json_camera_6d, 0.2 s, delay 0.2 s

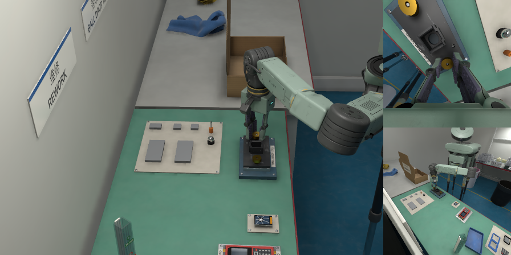R 194 16 1684, 4 81 58, -81 -32 49, 24. Base. Camera 1059, -4 -81 -58
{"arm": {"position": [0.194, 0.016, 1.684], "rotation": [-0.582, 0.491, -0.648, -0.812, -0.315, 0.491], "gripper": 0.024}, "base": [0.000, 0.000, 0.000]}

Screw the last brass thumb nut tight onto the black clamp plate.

{"arm": {"position": [0.194, 0.016, 1.684], "rotation": [-0.999, 0.019, 0.035, 0.017, -0.585, 0.811], "gripper": 0.019}, "base": [0.000, 0.000, 0.000]}
